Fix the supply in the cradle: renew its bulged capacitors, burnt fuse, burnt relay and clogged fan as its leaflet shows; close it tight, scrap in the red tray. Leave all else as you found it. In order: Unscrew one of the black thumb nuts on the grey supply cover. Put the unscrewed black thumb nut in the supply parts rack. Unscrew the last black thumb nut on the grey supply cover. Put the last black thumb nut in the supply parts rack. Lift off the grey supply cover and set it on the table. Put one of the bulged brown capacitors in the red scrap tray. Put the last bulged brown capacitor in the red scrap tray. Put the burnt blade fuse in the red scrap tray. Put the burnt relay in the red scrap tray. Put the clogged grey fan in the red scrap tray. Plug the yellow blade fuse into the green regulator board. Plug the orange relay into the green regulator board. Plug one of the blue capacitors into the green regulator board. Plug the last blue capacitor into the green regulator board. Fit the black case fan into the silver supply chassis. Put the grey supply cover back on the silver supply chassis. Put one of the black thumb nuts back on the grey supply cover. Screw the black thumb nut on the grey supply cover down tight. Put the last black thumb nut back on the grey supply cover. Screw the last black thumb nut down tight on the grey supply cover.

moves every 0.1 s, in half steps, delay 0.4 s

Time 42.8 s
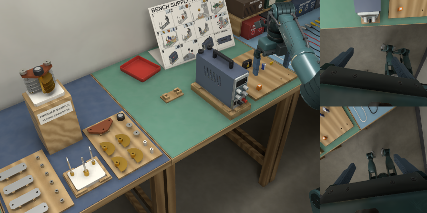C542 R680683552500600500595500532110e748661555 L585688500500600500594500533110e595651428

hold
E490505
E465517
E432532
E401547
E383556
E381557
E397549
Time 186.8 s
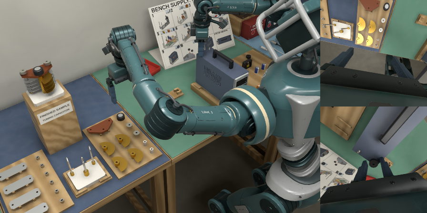C542 R530708562499600500483500401036e604665570 L464688472500600500582500557110e494651406

hold
hold
R499500502
hold
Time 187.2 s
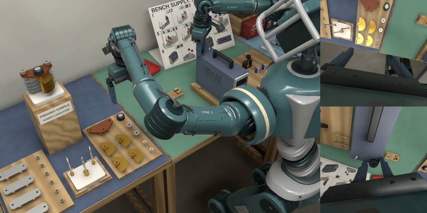C542 R530708562499600501457500410036e604664570 L464688472500600500582500557110e494651406

R500500500
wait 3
R500500500500500500496
hold
R500500500500500500496
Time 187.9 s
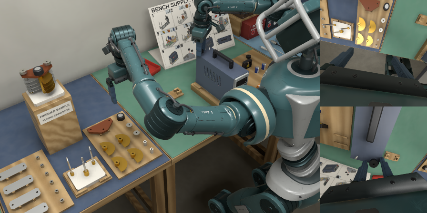C542 R530708562499600501457500410036e604664570 L464688472500600500582500557110e494651406

R500500500500500500496
R500500500500500500496
R500500500500500500496
R500500500500500500496
R500500500500500500496
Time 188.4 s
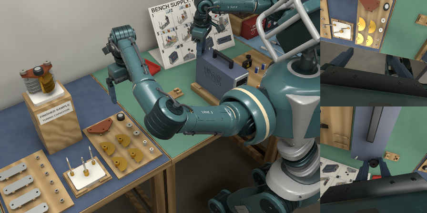C542 R530708562499600501457500410028e604664570 L464688472500600500582500557110e494651406

hold
R500500500500500500496
hold
R500500500500500500505
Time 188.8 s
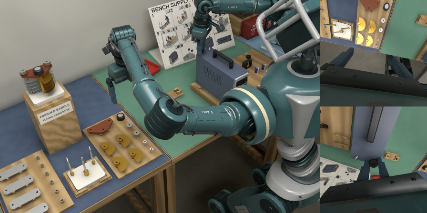C542 R530708562499600501457500410023e604664570 L464688472500600500582500557110e494651406

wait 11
R500500500500482500500
R500500500500450500500
R500500500500430500500
R500500500500424500500
R500500500500422500500
R500500500501420498500
R500500500501420498500
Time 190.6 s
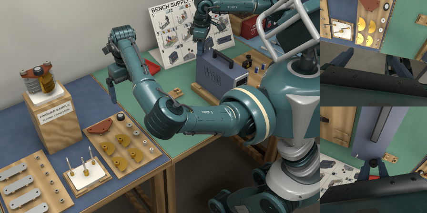C542 R530708562499600501481500402023e604665570 L464688472500600500582500557110e494651406

R500500500500422500500
R500500500500422500500
R500500500500422500500
R500500500500422500500
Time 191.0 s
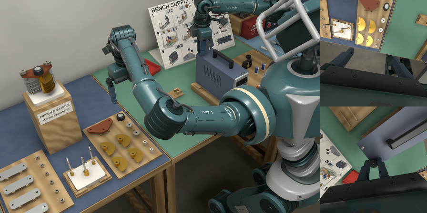C542 R530708562500600500539501408023e604667570 L464688472500600500582500557110e494651406

R500500500500422500500
R500500500500422500500
R500500500500422500500
R500500500500422500500
